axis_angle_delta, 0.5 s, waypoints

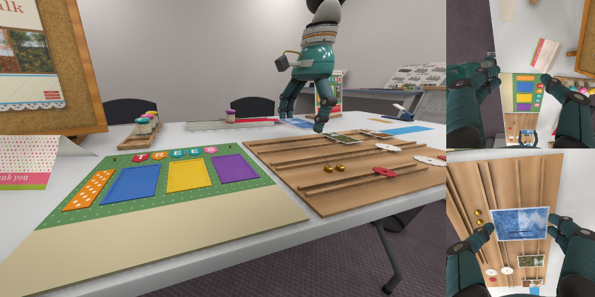R 483 -292 846, 1 0 -100, 100 1 1, 89, tips 0 -54 146, 12 52 147, -12 53 147. L 399 294 1045, 0 0 -100, 100 0 0, 67, tips 0 43 146, 12 -41 146, -12 -41 146. Base. Head -14 24. Camera 183 -23 928, 89 -23 -41, -25 -97 0

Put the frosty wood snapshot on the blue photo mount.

right position: -2.4 20.4 0.0; rotation: 0.10 0.99 0.08 0.4; gripper: 7.5; thumb: 0.0 0.3 0.0; index: 0.0 -0.2 0.0; middle: 0.0 -0.1 0.0
left position: 0.0 0.0 0.0; gripper: 6.8; thumb: 0.0 0.0 0.0; index: 0.0 0.0 0.0; middle: 0.0 0.0 0.0
base: 0.0 0.0 0.0
